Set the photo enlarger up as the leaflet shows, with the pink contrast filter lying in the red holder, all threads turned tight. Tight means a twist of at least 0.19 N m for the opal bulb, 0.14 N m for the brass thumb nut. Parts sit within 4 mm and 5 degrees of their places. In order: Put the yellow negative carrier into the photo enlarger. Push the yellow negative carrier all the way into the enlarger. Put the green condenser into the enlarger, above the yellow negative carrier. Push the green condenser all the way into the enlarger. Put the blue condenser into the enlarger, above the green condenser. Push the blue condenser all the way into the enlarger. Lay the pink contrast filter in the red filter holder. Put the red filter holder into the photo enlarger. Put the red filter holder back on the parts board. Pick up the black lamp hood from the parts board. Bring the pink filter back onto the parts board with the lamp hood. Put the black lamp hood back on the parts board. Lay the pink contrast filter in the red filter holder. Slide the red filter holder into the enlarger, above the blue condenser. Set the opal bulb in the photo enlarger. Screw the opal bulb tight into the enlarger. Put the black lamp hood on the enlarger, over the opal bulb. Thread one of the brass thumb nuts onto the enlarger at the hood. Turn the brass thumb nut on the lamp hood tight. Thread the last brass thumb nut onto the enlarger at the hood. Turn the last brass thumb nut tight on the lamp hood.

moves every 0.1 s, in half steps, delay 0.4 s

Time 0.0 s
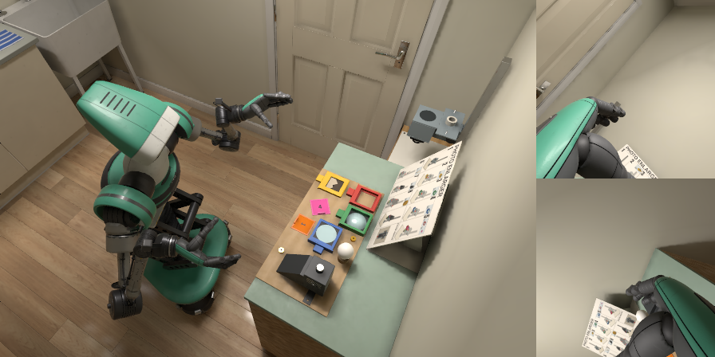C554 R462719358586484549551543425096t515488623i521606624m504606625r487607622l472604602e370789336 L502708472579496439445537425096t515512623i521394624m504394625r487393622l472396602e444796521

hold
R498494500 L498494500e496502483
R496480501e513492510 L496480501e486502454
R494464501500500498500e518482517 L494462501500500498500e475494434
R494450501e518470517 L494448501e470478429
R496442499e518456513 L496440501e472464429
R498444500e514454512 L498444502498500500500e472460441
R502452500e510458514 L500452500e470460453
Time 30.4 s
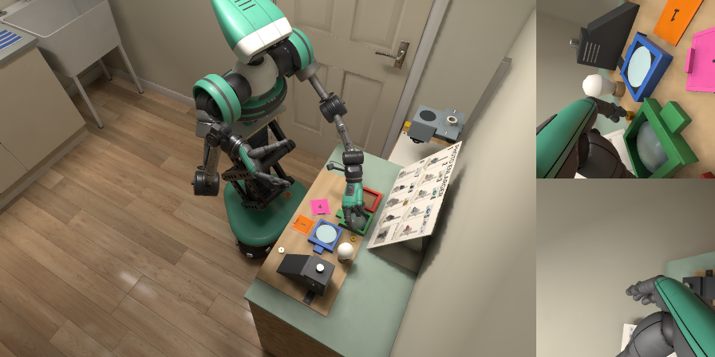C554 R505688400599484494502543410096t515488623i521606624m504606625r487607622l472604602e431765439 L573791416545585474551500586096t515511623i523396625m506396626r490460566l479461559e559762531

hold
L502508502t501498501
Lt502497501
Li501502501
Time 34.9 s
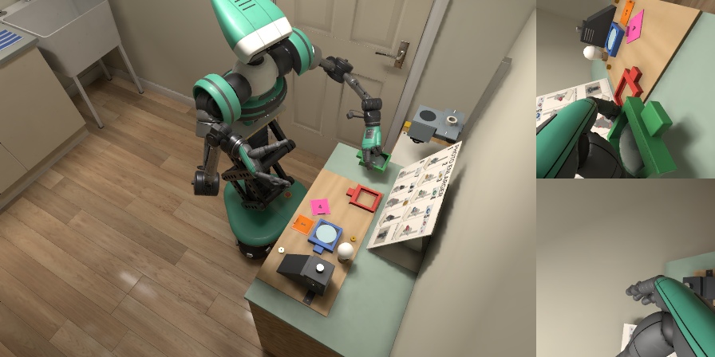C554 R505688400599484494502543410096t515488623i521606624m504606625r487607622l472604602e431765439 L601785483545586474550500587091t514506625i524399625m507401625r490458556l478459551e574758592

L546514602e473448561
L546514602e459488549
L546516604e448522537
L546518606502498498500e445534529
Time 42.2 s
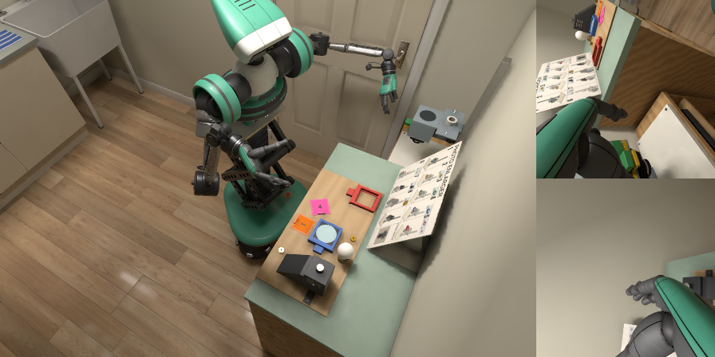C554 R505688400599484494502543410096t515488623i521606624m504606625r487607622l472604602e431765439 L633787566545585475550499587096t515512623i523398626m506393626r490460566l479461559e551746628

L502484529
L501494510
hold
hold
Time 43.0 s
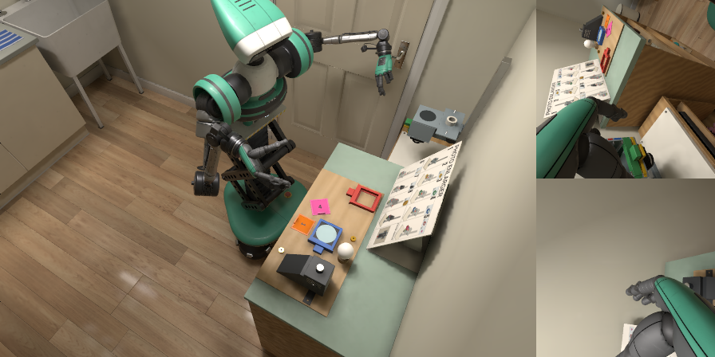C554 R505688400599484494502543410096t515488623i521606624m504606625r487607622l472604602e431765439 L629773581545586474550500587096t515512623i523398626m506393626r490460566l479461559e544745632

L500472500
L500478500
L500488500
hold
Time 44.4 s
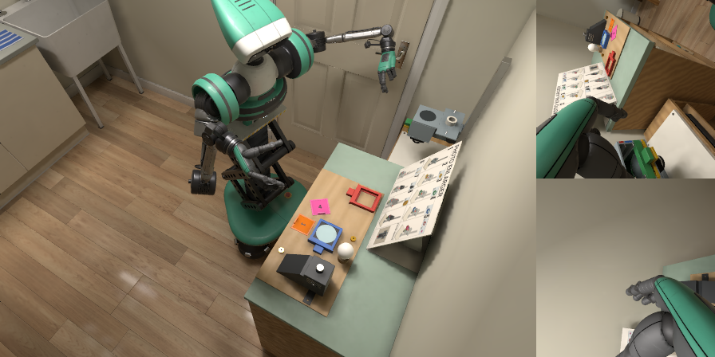C554 R497688399598484489497543410096t515488623i521606624m504606625r487607622l472604602e424765443 L630766573543586472554500584096t515512623i523398626m506393626r490460566l479461559e551744627

B492501421
B492501418
B491500417
B492500417
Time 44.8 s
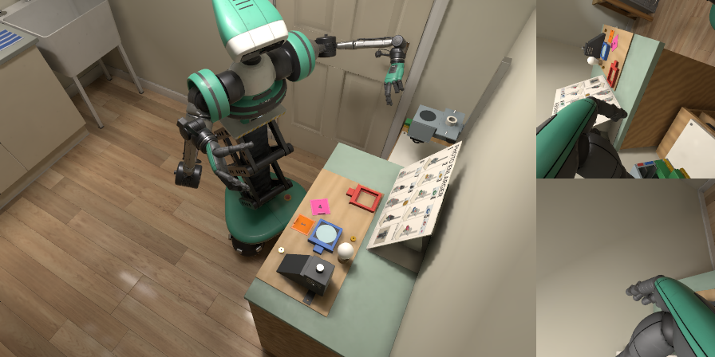C554 R471688399595484472481543412096t515488623i521606624m504606625r487607622l472604602e405765456 L632766547538586465568500573096t515512623i523398626m506393626r490460566l479461559e565744613

B492500419
B492501423
B492500429
B493500437
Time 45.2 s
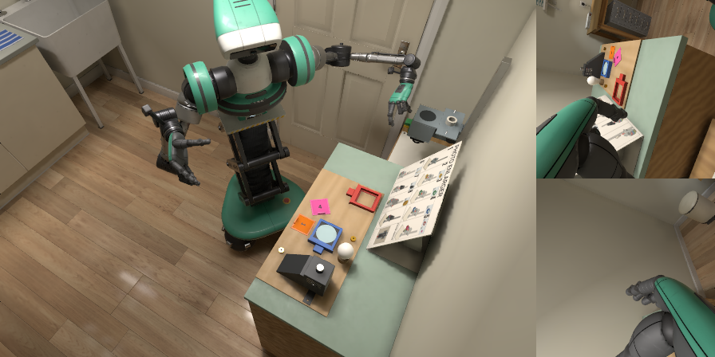C554 R437688406586484451461543418096t515488623i521606624m504606625r487607622l472604602e386765477 L629766513528586457583500555096t515512623i523398626m506393626r490460566l479461559e578744592

B495500446
B496500456
B497500466
B498500478
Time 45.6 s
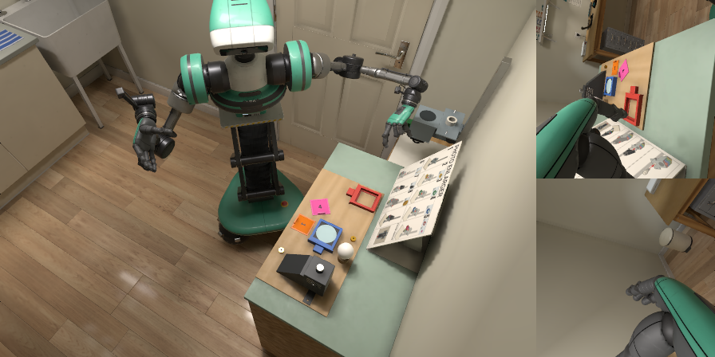C554 R411688418575484435446543427096t515488623i521606624m504606625r487607622l472604602e376765493 L619766486520586452592500538096t515512623i523398626m506393626r490460566l479461559e584744577

B499500490
hold
hold
hold
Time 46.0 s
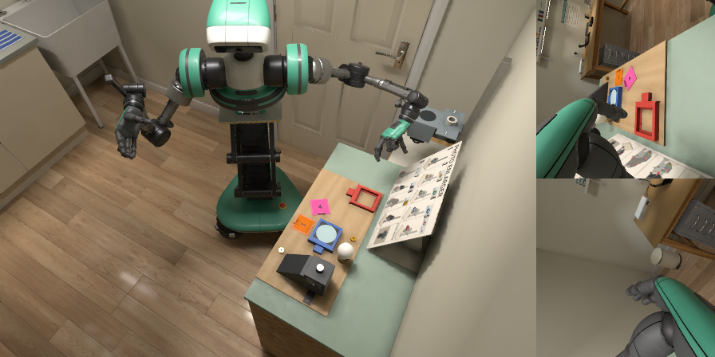C554 R394688429565484426437543435096t515488623i521606624m504606625r487607622l472604602e370765508 L610766468513586450597500526096t515512623i523398626m506393626r490460566l479461559e587744563

hold
Le495516493
Le490530484
Le489538478
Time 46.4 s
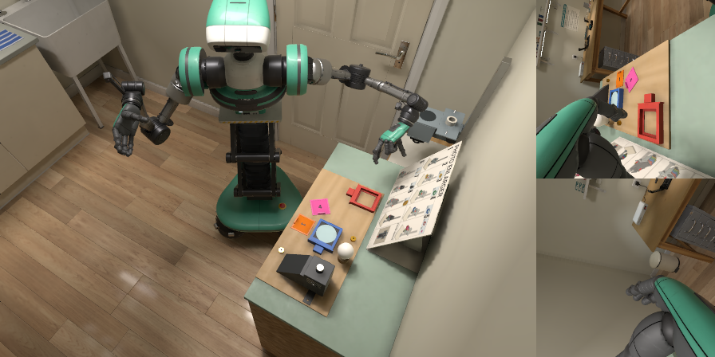C554 R392688430564484425436543436096t515488623i521606624m504606625r487607622l472604602e369765510 L608766466512586450597500524096t515512623i523398626m506393626r490460566l479461559e587744561

Le488538474
L500500500e488536474
Le490522482
hold
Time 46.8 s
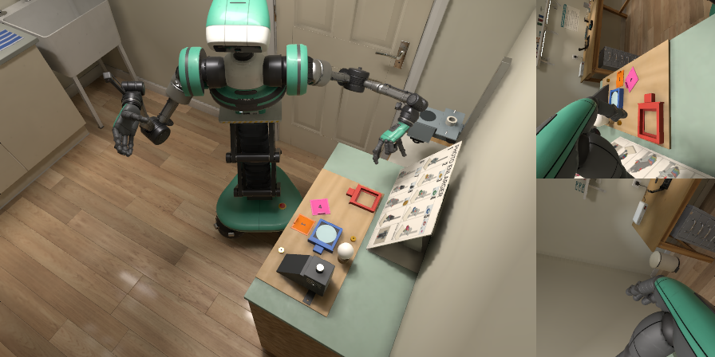C554 R392688430564484425436543436096t515488623i521606624m504606625r487607622l472604602e369765510 L608766466512586450597500524096t515512623i523398626m506393626r490460566l479461559e586749559

hold
hold
L489502490500498500500
L475508476500494500500
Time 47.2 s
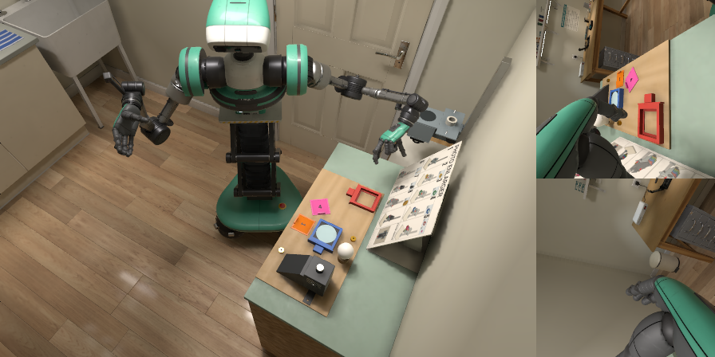C554 R392688430564484425436543436096t515488623i521606624m504606625r487607622l472604602e369765510 L608766466512586450597500524096t515512623i523398626m506393626r490460566l479461559e584754555

L456514455500486500500
L440518441500478500500
L432520436500472500500
L432522436500466500500
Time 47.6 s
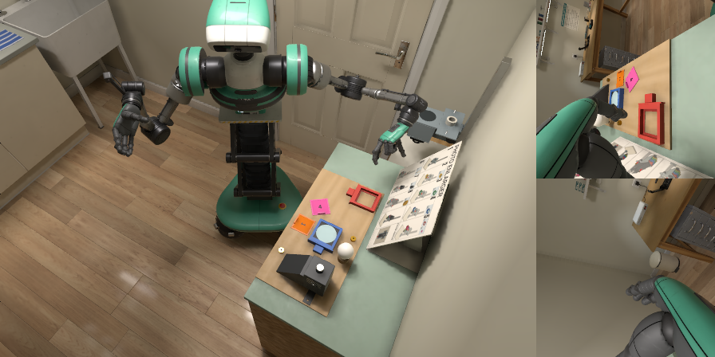C554 R392688430564484425436543436096t515488623i521606624m504606625r487607622l472604602e369765510 L606767464513586450597500526096t515512623i523398626m506393626r490460566l479461559e584754555

L438520441500462502500
L443516445500460502500
L447514450498462502500
L450514454498462500500
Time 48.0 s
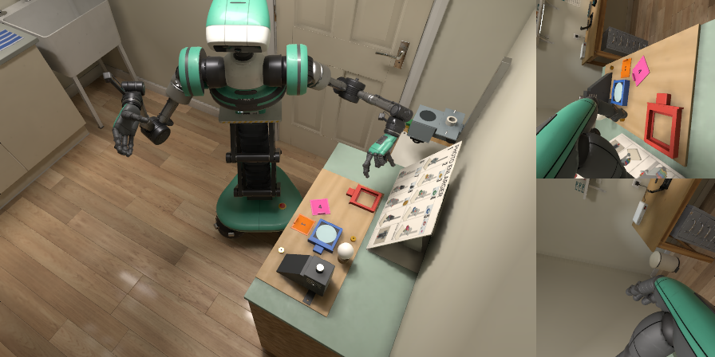C554 R392688430564484425436543436096t515488623i521606624m504606625r487607622l472604602e369765510 L596770453521586454591499540096t515512623i523398626m506393626r490460566l479461559e582756554

L456514457498460500500
L460512458500460502500
L461510460500460502500
L463510462500460500500
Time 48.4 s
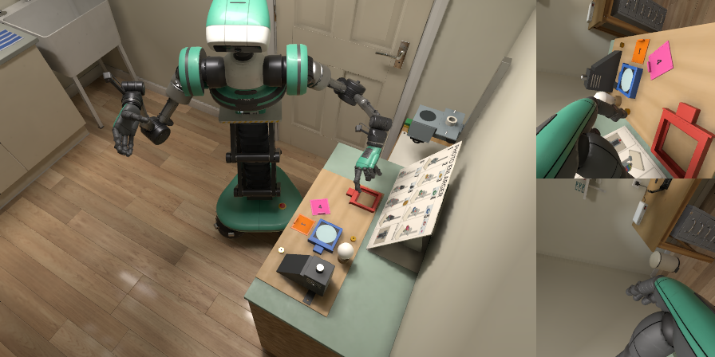C554 R392688430564484425436543436096t515488623i521606624m504606625r487607622l472604602e369765510 L583774441534586463575500566096t515512623i523398626m506393626r490460566l479461559e582758552

L463512464500460500500
L465512465500462502500
L469510465500462502500
L470510467500460500500
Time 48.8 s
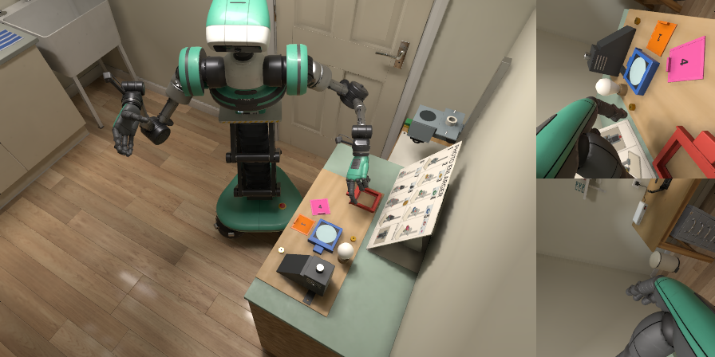C554 R392688430564484425436543436096t515488623i521606624m504606625r487607622l472604602e369765510 L576777434543587474553499585096t515512623i523398626m506393626r490460566l479461559e584757544

L470510467498460500500
L470510467498460502500
L470508467500462502500
L472508470500462500500
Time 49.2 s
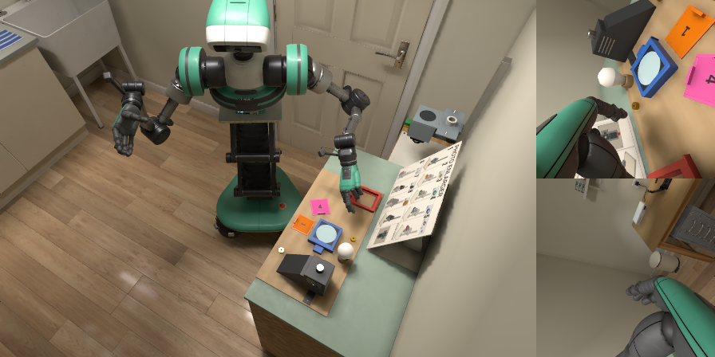C554 R392688430564484425436543436096t515488623i521606624m504606625r487607622l472604602e369765510 L569779427548587487527499596096t515512623i523398626m506393626r490460566l479461559e583759532

L474508470500462500500
L474508470500460502500
L474508472500462502500
L476508472500462500500
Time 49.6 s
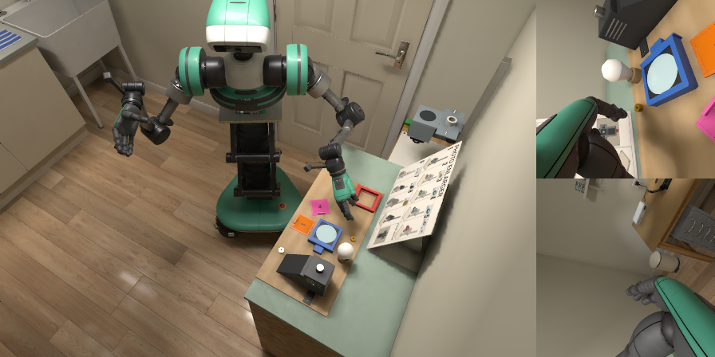C554 R392688430564484425436543436096t515488623i521606624m504606625r487607622l472604602e369765510 L563781421549587500500500600096t515512623i523398626m506393626r490460566l479461559e575764518

L476508472500462500500
L476508472500460500500
L477508475498460500500
L479508475498462500500
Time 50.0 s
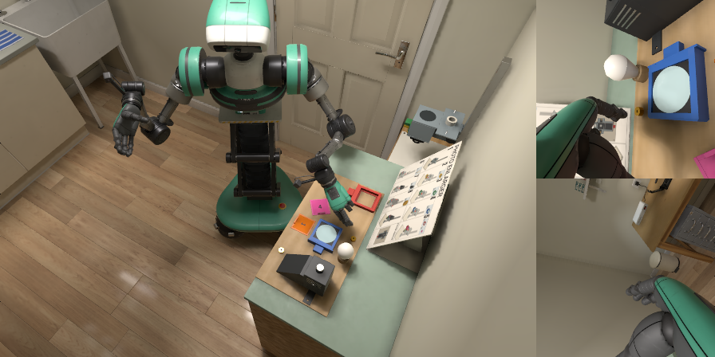C554 R392688430564484425436543436096t515488623i521606624m504606625r487607622l472604602e369765510 L558783416546588514472500596096t515512623i523398626m506393626r490460566l479461559e564768505

L479508475500462500500
L479506475500462500500
L479506475498462502500
L481508475498462502500
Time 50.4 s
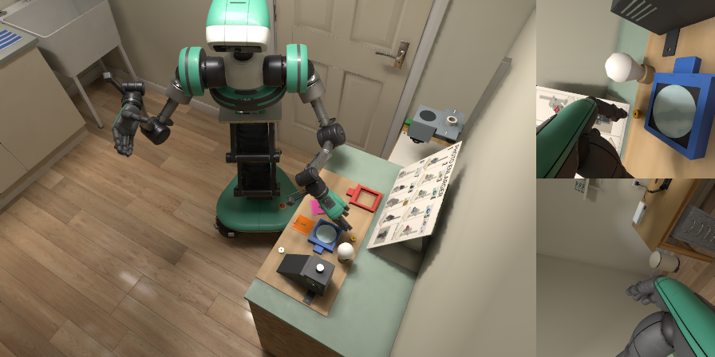C554 R392688430564484425436543436096t515488623i521606624m504606625r487607622l472604602e369765510 L553785411541588524449500586096t515512623i523398626m506393626r490460566l479461559e555767496

L483508475500462502500
L483506479500466500500
L486502484498474500500
L491502491498482500500
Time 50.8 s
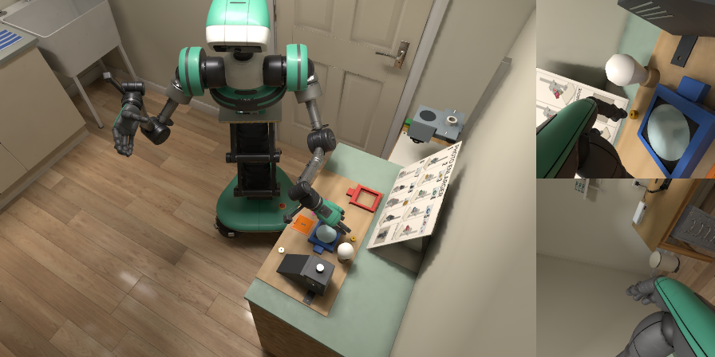C554 R392688430564484425436543436096t515488623i521606624m504606625r487607622l472604602e369765510 L548786406531588535425500566096t515512623i523398626m506393626r490460566l479461559e541762484

hold
hold
hold
L500500500
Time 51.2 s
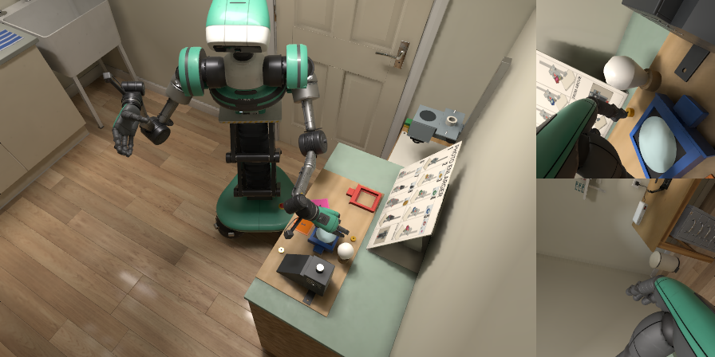C554 R392688430564484425436543436096t515488623i521606624m504606625r487607622l472604602e369765510 L545787402524588541414500550096t515512623i523398626m506393626r490460566l479461559e533756478

hold
L496506497502500500500
L493514495
L487524490
L486532488
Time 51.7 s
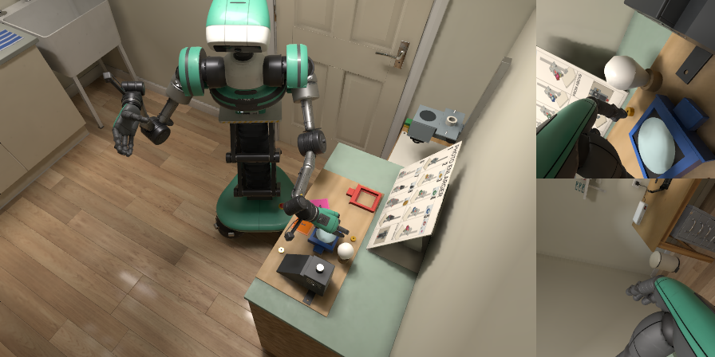C554 R392688430564484425436543436096t515488623i521606624m504606625r487607622l472604602e369765510 L545788402523588541413500550096t515512623i523398626m506393626r490460566l479461559e533756477

L486536486502500498500
L490534486
L493524489500500500500
L495518495i501497499
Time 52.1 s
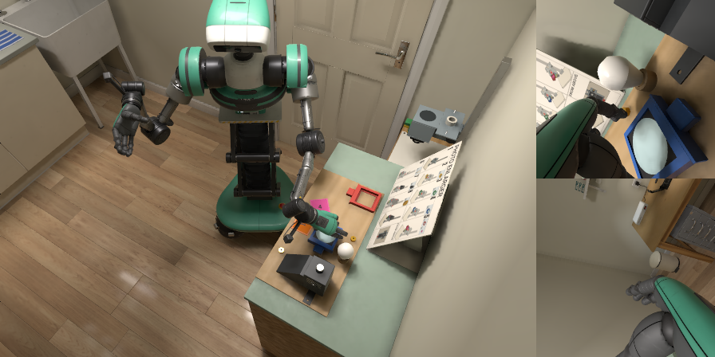C554 R392688430564484425436543436096t515488623i521606624m504606625r487607622l472604602e369765510 L543791401523588542413500549096t515512623i523398626m506393626r490460566l479461559e530754476

L496512499
Li503498500
hold
hold
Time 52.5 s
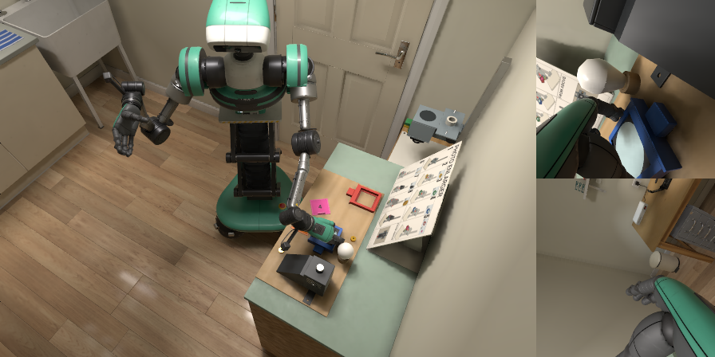C554 R392688430564484425436543436096t515488623i521606624m504606625r487607622l472604602e369765510 L542796399524587542413500549096t515512623i522396625m506393626r490460566l479461559e527752474

Lt500497501i501505502m500503500
L500498500t500495501i500505502m500505500
hold
Lt500501500i499502501m500505500
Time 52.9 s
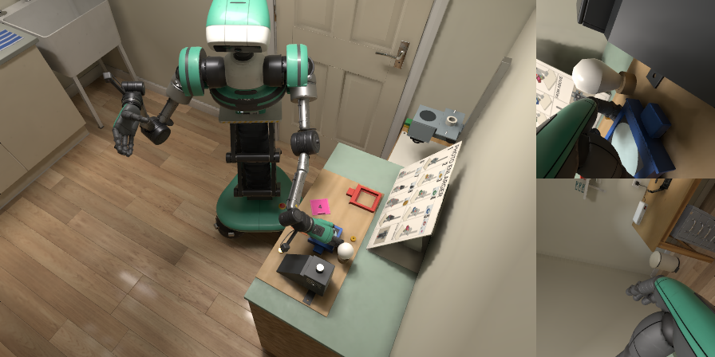C554 R392688430564484425436543436096t515488623i521606624m504606625r487607622l472604602e369765510 L541798398524587542413500549096t515512623i524392623m506393626r490460566l479461559e526752474

Lm500505500
hold
Lt501495502m501500500
Lt501481504i500508503m500506501r500500499l500500499
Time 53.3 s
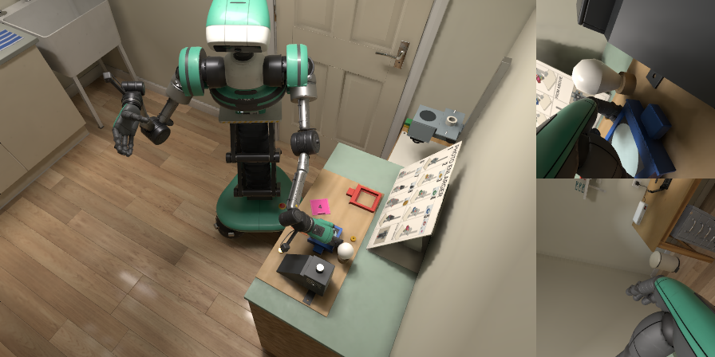C554 R392688430564484425436543436096t515488623i521606624m504606625r487607622l472604602e369765510 L541798398524588542413500549096t514511623i524393624m506400625r490460566l479461559e526752474

Lt501466504i499515504m500513500r500500497l500500497
Lt502457502i499520505m499519499
Lm500520499r500500497
Li499520504r500500497l501499498
Ll501499498
L504496503r500500497l501499498
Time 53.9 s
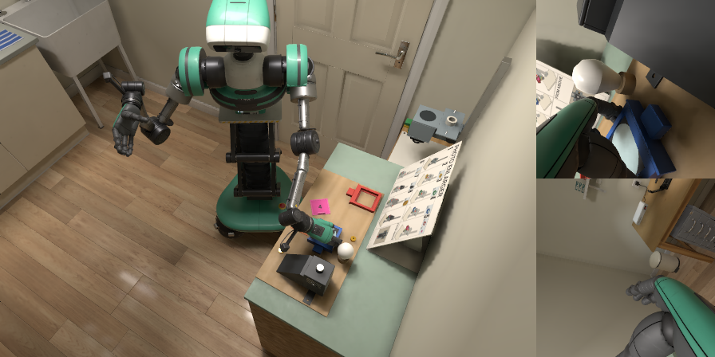C554 R392688430564484425436543436096t515488623i521606624m504606625r487607622l472604602e369765510 L541798398523588542413500549096t514509624i524395624m506400626r490460565l479461558e526752474

L505488505
L508470511i500517504m499521499r500499497l500500498
L510452518
L511438524
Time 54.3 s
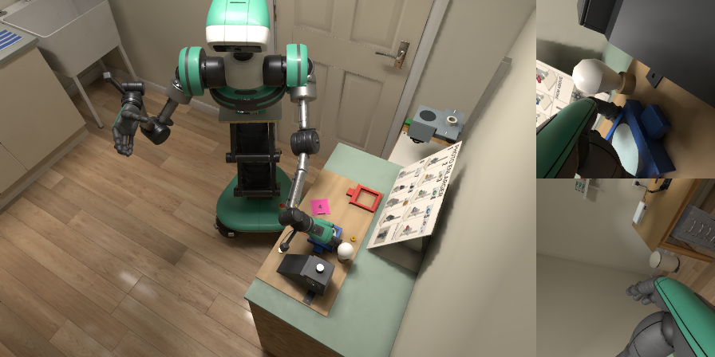C554 R392688430564484425436543436096t515488623i521606624m504606625r487607622l472604602e369765510 L541798399524588542413500549092t515506625i523397625m507401626r490460561l479460555e526752474

L513434524t500462501m499520499r500499498l500499498e519514509
L510444518500500500500e495516509
L508464513e475516508
L503482507r500499499e477508505
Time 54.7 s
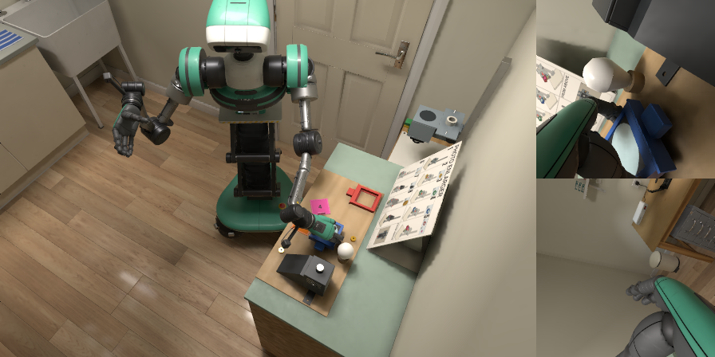C554 R392688430564484425436543436096t515488623i521606624m504606625r487607622l472604602e369765510 L543791401524588542413500549093t515506625i524395625m506401626r490459558l479459553e531755476

L501494504e490502501
hold
hold
L509494509500504500500
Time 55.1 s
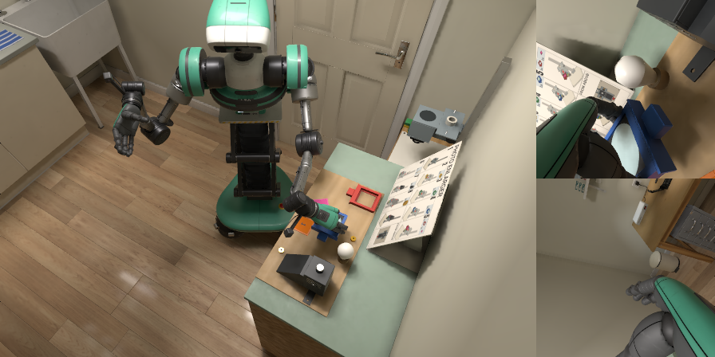C554 R392688430564484425436543436096t515488623i521606624m504606625r487607622l472604602e369765510 L545782405523588542413499549093t515506625i524395625m506401626r490458557l478458551e528758478

L519490523500512500500
L534488541500522500500
L548484557500530500500
L559482571500534500500e562558576
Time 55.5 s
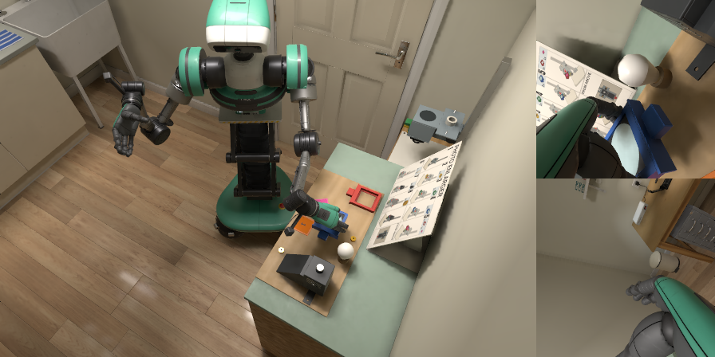C554 R392688430564484425436543436096t515488623i521606624m504606625r487607622l472604602e369765510 L545782405523588542413500549093t515506625i524395625m506401626r490458556l478458551e528758478

L564480578500536500500
L563480582500538500500
L563482582500538500500
L562484586500538500500
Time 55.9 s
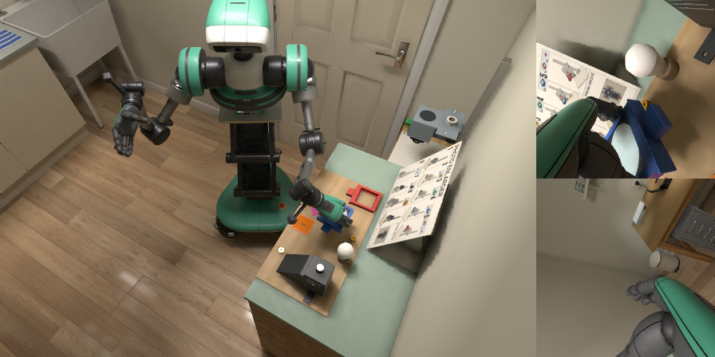C554 R392688430564484425436543436096t515488623i521606624m504606625r487607622l472604602e369765510 L551780412529588538421499561093t515506625i524395625m506401626r490458556l478458551e536766486

L564484588500538500500
L562486592500538500500
L562488592500538500500
L561490594500536500500
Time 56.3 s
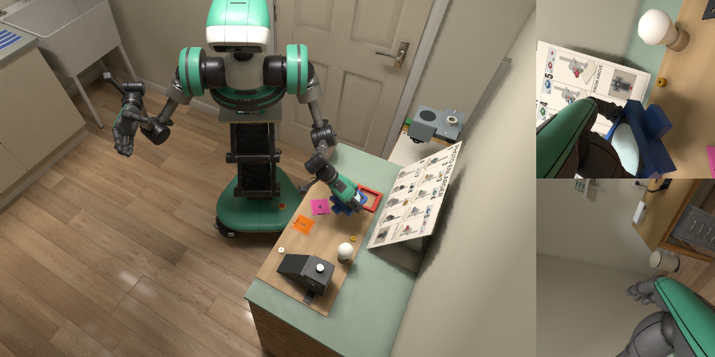C554 R392688430564484425436543436096t515488623i521606624m504606625r487607622l472604602e369765510 L567777430538588527442500582093t515506625i524395625m506401626r490458556l478458551e553777510

L561492596500534500500t499463501i499520504
L559494597500534502500
L559496597500532500500
L559496599500530500500
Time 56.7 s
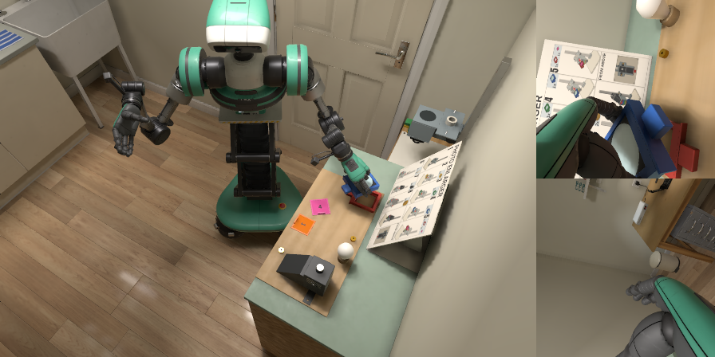C554 R392688430564484425436543436096t515488623i521606624m504606625r487607622l472604602e369765510 L580774448544588515467500594093t515506625i524395625m506401626r490458556l478458551e561779535

L556500601500530500500
L554502601500530500500
L554506601502528500500
L552508602502526500500
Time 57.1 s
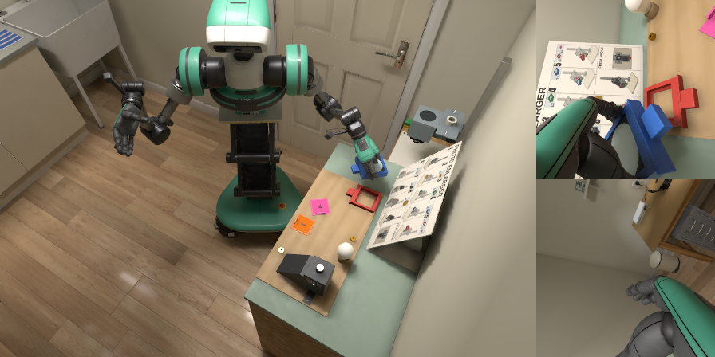C554 R392688430564484425436543436096t515488623i521606624m504606625r487607622l472604602e369765510 L592774467546589504491500600092t514506625i524397625m506401626r490458556l478458551e556778558

L550510602500524500500t502463501i499517504m500521499
L546510602500524500500e473486536
L546512604502522500500
L544516603502522500500
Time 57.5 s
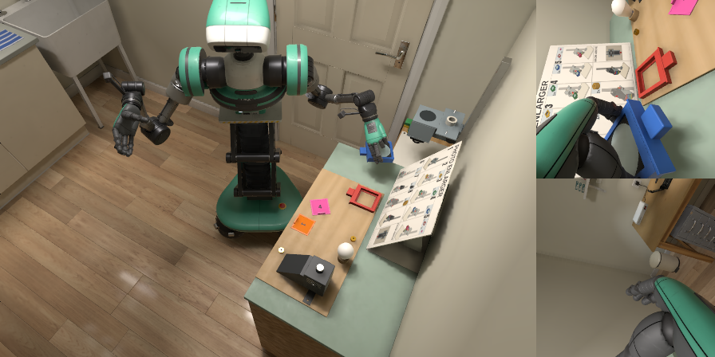C554 R392688430564484425436543436096t515488623i521606624m504606625r487607622l472604602e369765510 L604775488545589494512500599092t514506625i524397625m506401626r490458556l478458551e548775573

L542518603502520500500
L540518603502518500500
L538520604502516500500
L536522604502516500500
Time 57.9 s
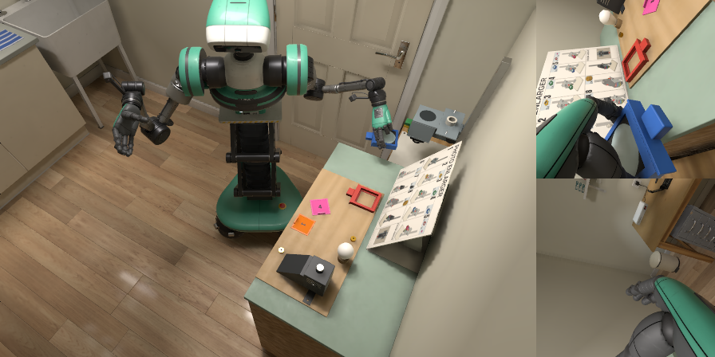C554 R392688430564484425436543436096t515488623i521606624m504606625r487607622l472604602e369765510 L613778508543589487528501596093t514507624i524395625m507401626r490458556l478458551e543772580

L534524604502514500500
L534526604502512498500
L532528604502508498500
L531526597502506500500
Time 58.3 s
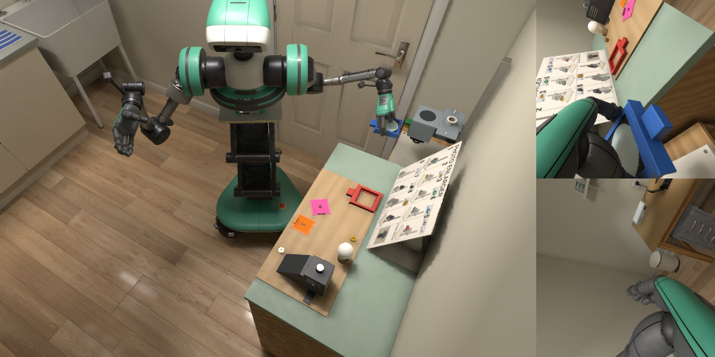C554 R392688430564484425436543436096t515488623i521606624m504606625r487607622l472604602e369765510 L620781527541589482539501592093t514507624i524396625m507402626r490458556l478458551e543768584

L530524585502506500500
L536518556
L538512528
L534504503
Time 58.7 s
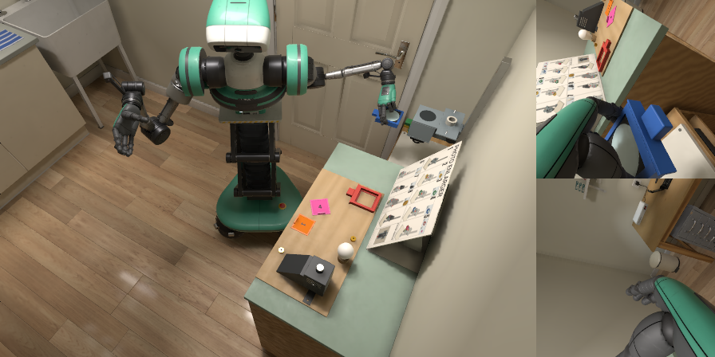C554 R392688430564484425436543436096t515488623i521606624m504606625r487607622l472604602e369765510 L628788551539589478548500588093t514507624i524396625m507402626r490458556l478458551e546763589

L523500491
L511496492
L503496496500500500500
hold
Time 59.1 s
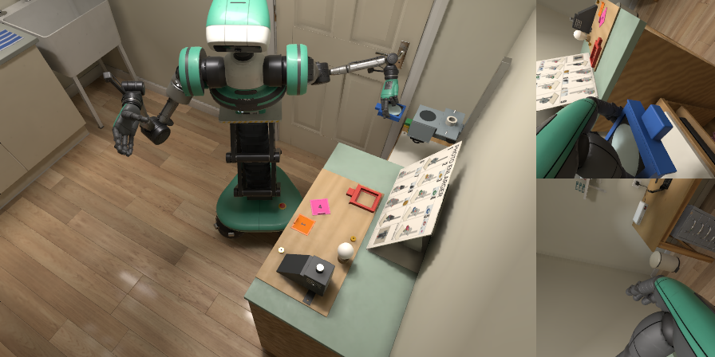C554 R392688430564484425436543436096t515488623i521606624m504606625r487607622l472604602e369765510 L634791561538590477550500587093t514507624i524396625m507402626r490458556l478458551e551760589

L500498500
hold
L502498498
L505498495
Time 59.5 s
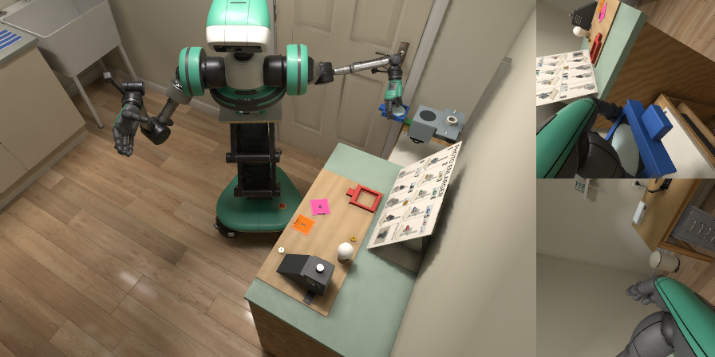C554 R392688430564484425436543436096t515488623i521606624m504606625r487607622l472604602e369765510 L638791560538590478550500587093t514507624i524396625m507402626r490458556l478458551e554759588

L510498489t503462501m499519499
L514498486498500500500
L516498484
L516496484
L516496486
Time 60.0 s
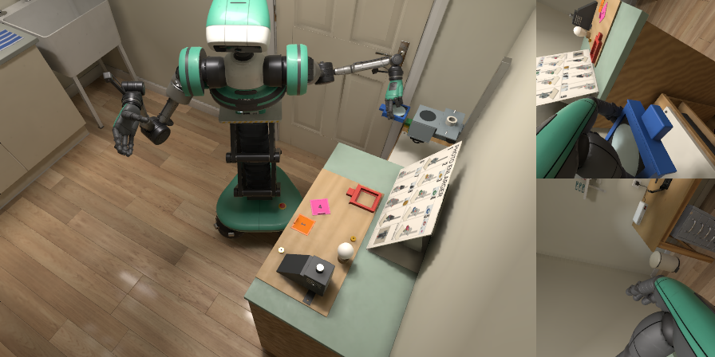C554 R392688430564484425436543436096t515488623i521606624m504606625r487607622l472604602e369765510 L639792559538590478550500587093t515507624i524396625m507402626r490458556l478458551e555759588

L516498488500498500500
L516498490t500462501
L518498490
L520496489
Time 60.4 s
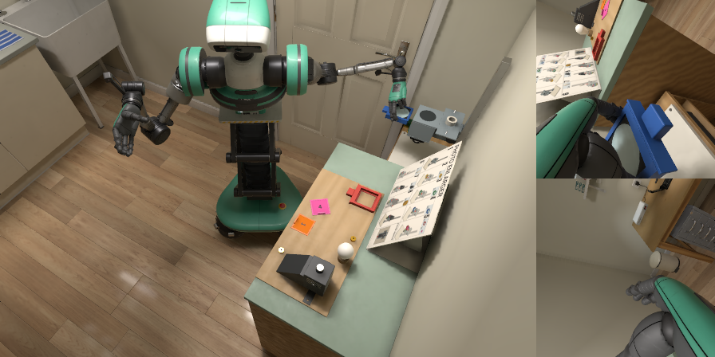C554 R392688430564484425436543436096t515488623i521606624m504606625r487607622l472604602e369765510 L642791555538589477550501587093t516507624i524396625m506402626r490458556l478458551e558758586

L522498487
L524498485
L533498484t495463501i499519504
L534500487t491464501
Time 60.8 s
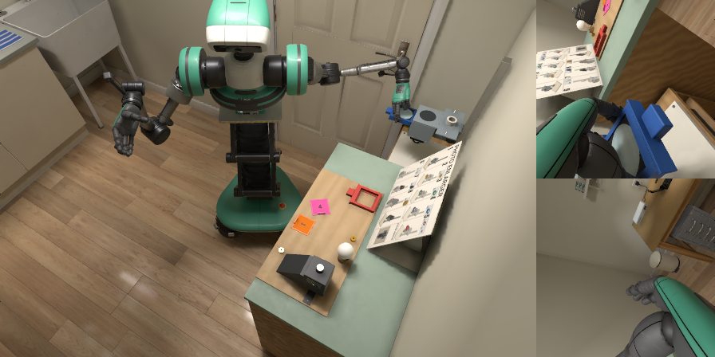C554 R392688430564484425436543436096t515488623i521606624m504606625r487607622l472604602e369765510 L646792553538589477549501587093t516507624i524396625m506402626r490458556l478458551e561758585

L528502490t498461501i499517504m499518499
hold
hold
Lt501461500m499519499
